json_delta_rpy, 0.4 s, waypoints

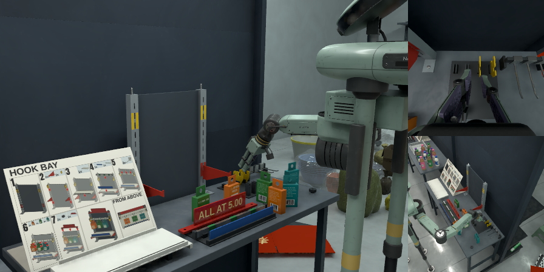R 798 -261 104, 57 0 -82, 0 -100 0, 20. Base. Camera -328 1067 575, 71 -68 -19, -69 -72 0

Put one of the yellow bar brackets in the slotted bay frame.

{"arm": {"position": {"x": 5.3, "y": -11.7, "z": -14.1}, "rotation": {"roll": -0.2, "pitch": -0.3, "yaw": -0.1}}, "base": {"forward": 0.0, "left": -0.1, "turn_left": 0.0}}
